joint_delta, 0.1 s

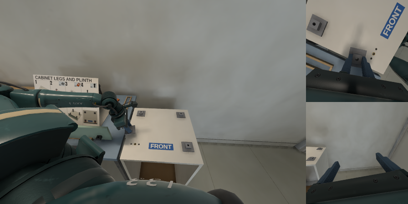R joints -32 8 81 138 110 -73 114, 245 -426 982, 96 24 -12, 26 -89 38, 110. L joints 96 95 -118 130 -103 59 -10, 321 345 781, 18 -18 -97, -72 -69 -1, 27. Torso joints 307. Base. Head 33 39. Camera 101 47 1246, 65 42 -63, 54 -84 0

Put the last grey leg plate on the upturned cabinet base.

R500498498499499500497500 L490499455553453477466473 T501 B500500500
